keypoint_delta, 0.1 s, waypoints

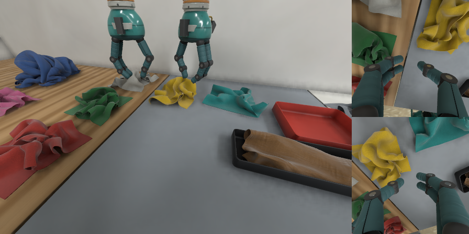R 45 133 375, 0 100 -1, 72 -1 -69, 26, tips 0 -22 145, 12 20 146, -12 21 147. L -124 129 385, 0 100 0, 100 0 -9, 29, tips 0 24 145, 12 -23 147, -12 -23 146. Base. Head 0 38. Camera 248, 0 62 79, 100 0 0

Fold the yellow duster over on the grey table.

R502510498517501505487501494t500500500i500500500m500500500 L505509504504501498495501504t500500500i500500500m500500500 B500500500 E498500
